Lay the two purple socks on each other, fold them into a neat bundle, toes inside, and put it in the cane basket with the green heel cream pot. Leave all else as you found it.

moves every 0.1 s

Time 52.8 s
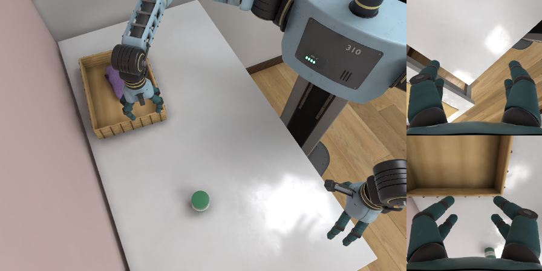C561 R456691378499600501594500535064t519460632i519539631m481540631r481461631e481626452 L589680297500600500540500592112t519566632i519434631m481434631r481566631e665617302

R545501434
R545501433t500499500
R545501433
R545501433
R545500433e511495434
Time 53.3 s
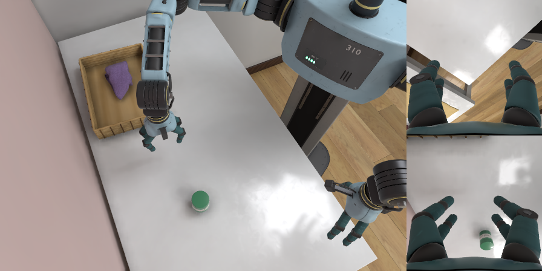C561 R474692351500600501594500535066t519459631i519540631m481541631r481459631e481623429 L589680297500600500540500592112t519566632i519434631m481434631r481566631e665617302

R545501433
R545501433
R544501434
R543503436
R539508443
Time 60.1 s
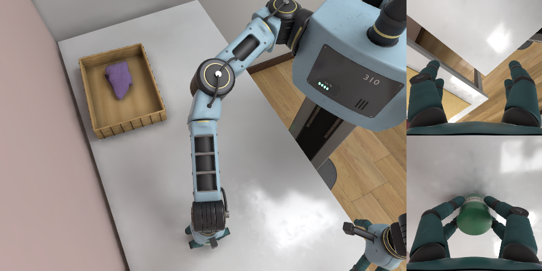C561 R504713290500600500594500535030t519477630i519524631m481526631r481474631e507637364 L594680275500600500540500592112t519566632i519434631m481434631r481566631e670617279

R500492501
R500483501
R500474502
R500463502
R500455502t499507499i500488497m500485496r500515496
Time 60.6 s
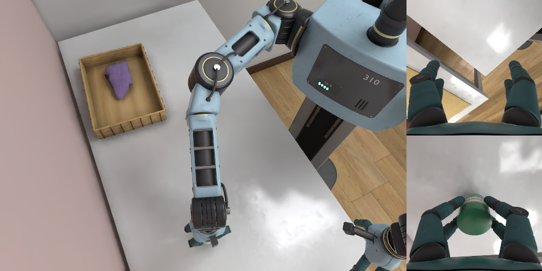C561 R504704290500600500594500535030t519477630i519524631m481526631r481474631e506633365 L594680275500600500540500592112t519566632i519434631m481434631r481566631e670617279

R500454502t499508498i500486496m500483495r500516495
R501458502t499509497i500485495m500482494r500518494
R501471501t500509497
Rr500518495
Rm500483495r500517495
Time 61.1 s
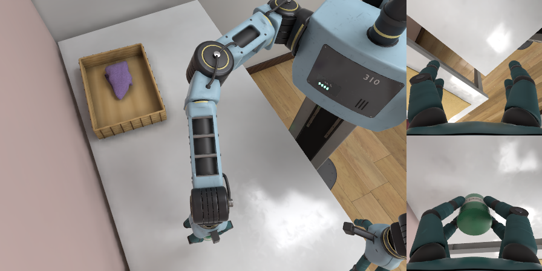C561 R505691290500600500594500535029t519478630i519523631m481526631r481475631e505626366 L594680275500600500540500592112t519566632i519434631m481434631r481566631e670617279

R500497502
hold
R500499502
R498499505
R494500511
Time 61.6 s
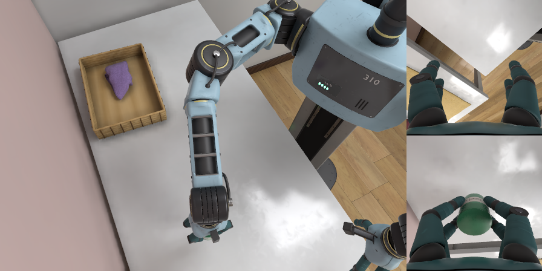C561 R504691290500600500594500535029t519478630i519523631m481526631r481475631e505626366 L594680275500600500540500592112t519566632i519434631m481434631r481566631e670617279

R487500523
R479500536
R472499549
R467499557
R465500562
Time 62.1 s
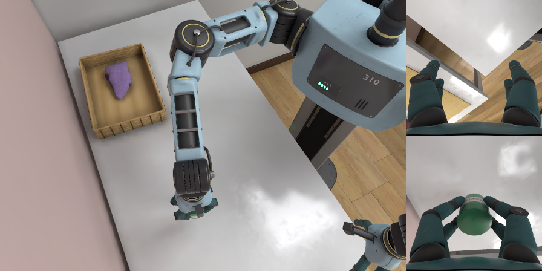C561 R494691306500600500594501535029t519478630i519523631m481526631r481475631e495624380 L594680275500600500540500592112t519566632i519434631m481434631r481566631e670617279

R464500563e476495558
R464500564
R464500564
R464500564
R463500564
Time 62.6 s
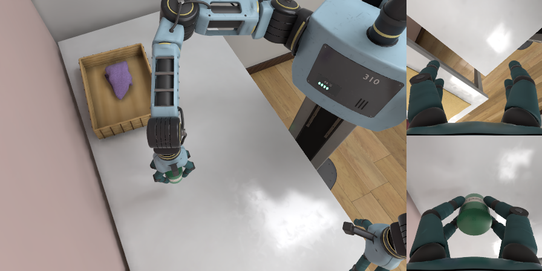C561 R479692331500600499594500535029t519478630i519523631m481526631r481475631e486623404 L594680275500600500540500592112t519566632i519434631m481434631r481566631e670617279

R464500564
R463500564
R464500564
R463500564
R464500564
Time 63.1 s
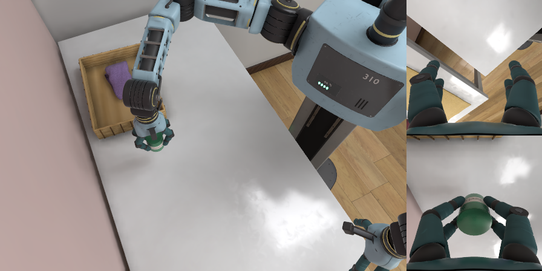C561 R464692356500600499594500535029t519478630i519523631m481526631r481475631e486627427 L594680275500600500540500592112t519566632i519434631m481434631r481566631e670617279

R463501564
R464500564
R463500564
R464501562
R465503560
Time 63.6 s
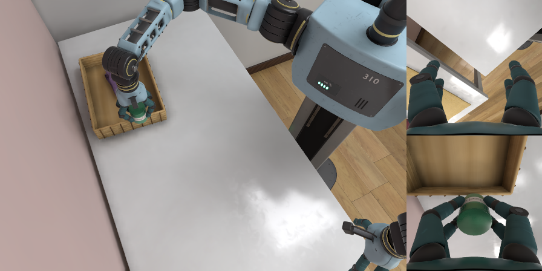C561 R448692380500600499594500535029t519478630i519523631m481526631r481475631e491632443 L593680275500600500540500592112t519566632i519434631m481434631r481566631e670617279

R470509552
R477519541
R485527528
R492533515
R498533507
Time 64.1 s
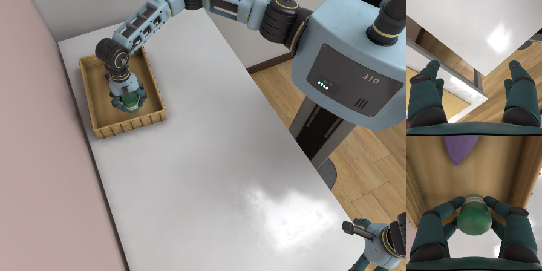C561 R440702394500600500594500535029t519478630i519523631m481526631r481475631e493634448 L593680275500600500540500592112t519566632i519434631m481434631r481566631e670617279

R500530502
R501524501
R501518501t499508498m500482494
R501512501t500504499i500493498m500491498r500509498
Rt501500500i500501500m500501500r500501500
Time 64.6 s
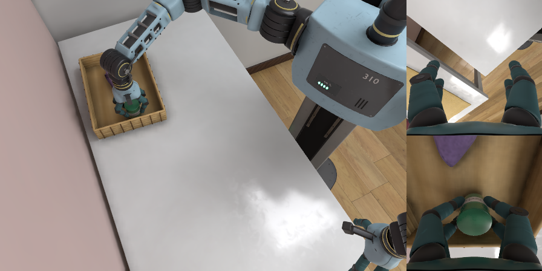C561 R440711394500600500594500535030t519477630i519523631m481526631r481474631e492635447 L593680275500600500540500592112t519566632i519434631m481434631r481566631e670617279

Rt500498500i500502500m500502500r500498500
R502500500t500496500i500504500m500504500r500496500
Rt499488500i500511500m500510500r500490500
Rt499484500i500515500m500513500r500486500
Rt499488500i500511500m500508500r500491500
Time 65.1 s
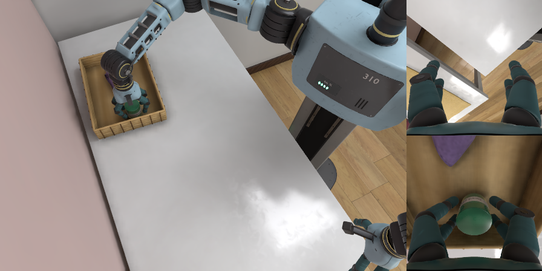C561 R440711394500600500594500535055t519464631i519535631m481537631r481463631e492635447 L593680275500600500540500592112t519566632i519434631m481434631r481566631e670617279

Rt500495500r500496500
Ri500501500
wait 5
R502498499
hold
hold
hold
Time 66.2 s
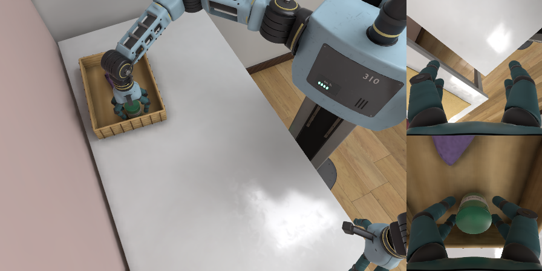C561 R440711394500600500594500535060t519462631i519538631m481538631r481461631e492635447 L593680275500600500540500592112t519566632i519434631m481434631r481566631e670617279

hold
R501494500
R501487501
R501476501
R501466501
R498457503
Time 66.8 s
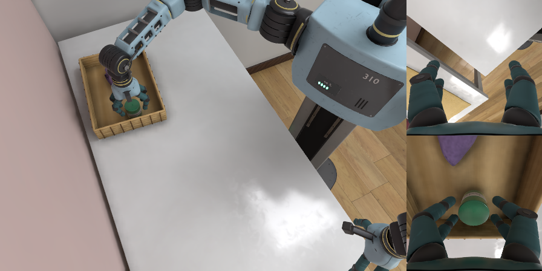C561 R440705394500600500594500535060t519462631i519538631m481538631r481461631e493635448 L593680275500600500540500592112t519566632i519434631m481434631r481566631e670617279

R494451506t500494500i500506500m500506500r500494500
R486449512t500482500i500518500m500518500r500482500
R478449519t500474501i500528500m500526500r500474500
R470451526i500523500m500523500r500477500
R466453529t500488499m500514499r500486499
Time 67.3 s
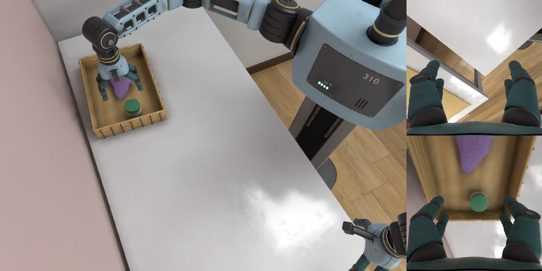C561 R434685399500600500594500535107t519438632i519561632m481560632r481439632e493633448 L593680275500600500540500592112t519566632i519434631m481434631r481566631e670617279

R467458528t500496499
R472465524
R482476516
R491487509
hold
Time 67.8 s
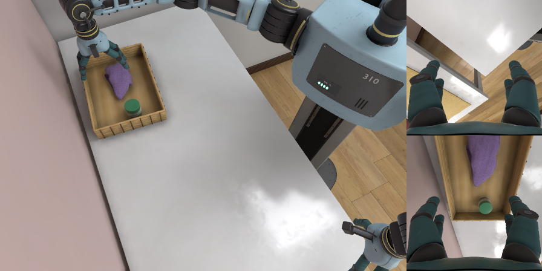C561 R423673407500600500594500535112t519434631i519566631m481566631r481434631e490630443 L593680275500600500540500592112t519566632i519434631m481434631r481566631e670617279

hold
hold
hold
hold
hold
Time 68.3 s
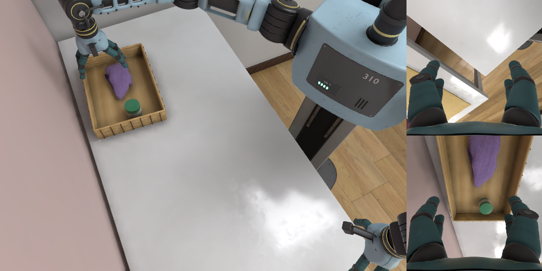C561 R423672408500600500594500535112t519434631i519566631m481566631r481434631e490630442 L593680275500600500540500592112t519566632i519434631m481434631r481566631e670617279

hold
hold
hold
hold
hold
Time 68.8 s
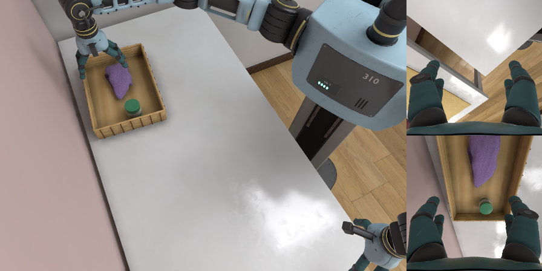C561 R423672408500600500594500535112t519434631i519566631m481566631r481434631e490630442 L593680275500600500540500592112t519566632i519434631m481434631r481566631e670617279

done
